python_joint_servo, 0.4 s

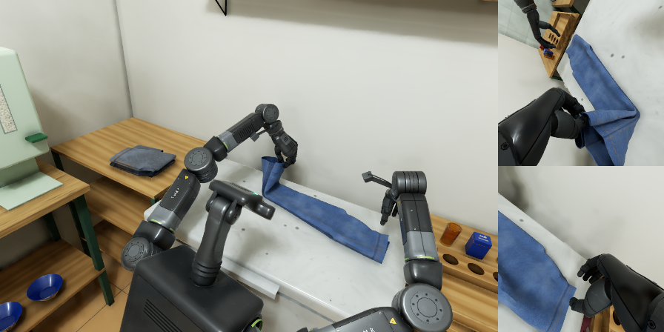R joints 139 42 -84 69 -92 84 -160, 688 -280 977, -1 0 -100, 99 14 -1, 44, tips 15 18 124, 21 76 125, 4 76 125, -13 77 122, -27 79 110. L joints 143 12 -97 30 125 -90 -72, 715 131 1000, 32 18 -93, -4 98 18, 0, tips 17 -47 121, 21 -60 126, 4 -54 124, -12 -51 122, -27 -53 109. Torso joints 64. Base. Camera -181 -325 1577, 70 49 -52, 60 -80 7
right.servo_j([2.423, 0.728, -1.470, 1.198, -1.613, 1.470, -2.791])
right.gripper.move(0.044)
right.move_thumb(0.015, 0.018, 0.124)
right.move_index(0.021, 0.076, 0.125)
right.move_middle(0.004, 0.076, 0.125)
right.move_ring(-0.013, 0.077, 0.122)
right.move_little(-0.027, 0.079, 0.110)
left.servo_j([2.491, 0.207, -1.689, 0.516, 2.182, -1.566, -1.253])
left.gripper.move(0.000)
left.move_thumb(0.017, -0.047, 0.121)
left.move_index(0.021, -0.060, 0.126)
left.move_middle(0.004, -0.054, 0.124)
left.move_ring(-0.012, -0.051, 0.122)
left.move_little(-0.027, -0.053, 0.109)
torso.move(0.064)
base.move(0.000, 0.000, 0.000)

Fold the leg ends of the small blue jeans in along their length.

right.servo_j([2.417, 0.728, -1.472, 1.198, -1.614, 1.467, -2.791])
right.move_thumb(0.015, 0.017, 0.124)
left.servo_j([2.469, 0.041, -1.770, 0.485, 2.160, -1.522, -1.187])
left.move_thumb(0.021, -0.080, 0.099)
left.move_index(0.020, -0.032, 0.113)
left.move_middle(0.004, -0.045, 0.119)
left.move_ring(-0.012, -0.052, 0.122)
torso.move(0.066)
